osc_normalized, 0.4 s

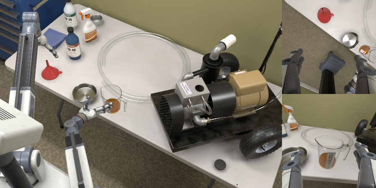R 599 169 167, 98 -1 -21, 3 -98 18, 126, tips 0 -75 146, 12 74 147, -12 74 147. L 581 515 354, 0 0 -100, 54 -84 0, 126, tips 0 75 145, 12 -74 147, -12 -74 147. Camera -203 -505 1554, 55 29 -79, 50 -86 4

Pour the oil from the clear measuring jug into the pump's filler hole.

[0.036, 0.047, -0.234, 0.258, 0.144, -0.372, -1.00, 0.000, 0.000, 0.000, 0.000, 0.000, 0.000, 0.000, 0.000, 0.000, 0.000, 0.000, 0.000, 0.000, 0.000, 0.000, -1.00, 0.000, 0.000, 0.000, 0.000, 0.000, 0.000, 0.000, 0.000, 0.000]
